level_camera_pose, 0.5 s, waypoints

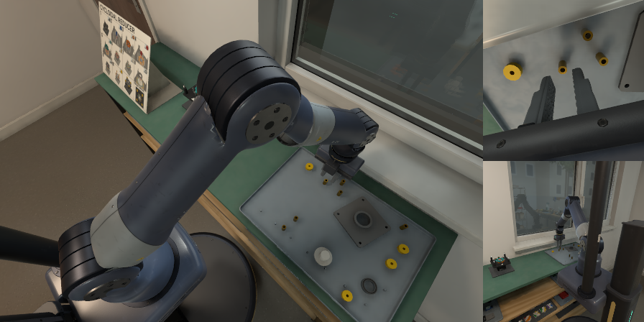R 222 628 315, 0 100 0, 72 0 -69, 24. Base. Camera 691, -6 86 51, 100 7 0
R556657329500600500572500431024 B500500500

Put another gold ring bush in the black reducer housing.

R556664329500600500572499431024
